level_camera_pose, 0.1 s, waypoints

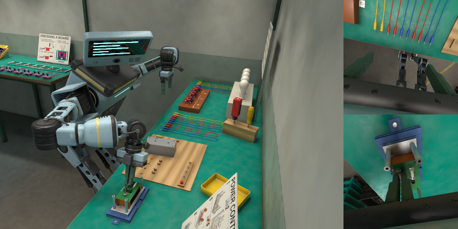R -140 658 760, -11 94 -33, 95 0 -32, 5. L -10 522 1445, 1 100 0, -31 1 -95, 110. Base. Camera 732, 2 43 90, 100 -4 0
R465664440489594467595500468005 L497630611501600500469501405110 B500500500

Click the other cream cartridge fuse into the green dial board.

R465664440489594468595500468000 L498630611500600500469500405110 B500499500
